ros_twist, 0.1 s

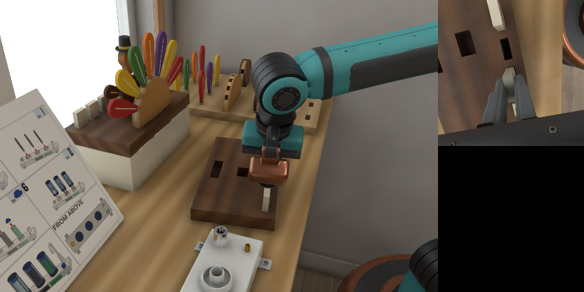R 508 174 83, 4 -22 -98, -99 -16 0, 11. Base. Camera 395 855 554, 27 -82 -51, -95 -33 3

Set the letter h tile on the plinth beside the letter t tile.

twist: {linear: {x: 0.000, y: 0.001, z: -0.025}, angular: {x: 0.00, y: 0.00, z: 0.00}}
gripper: {position: 0.000}
cmd_vel: {linear: {x: 0.000, y: 0.000}, angular: {z: 0.00}}
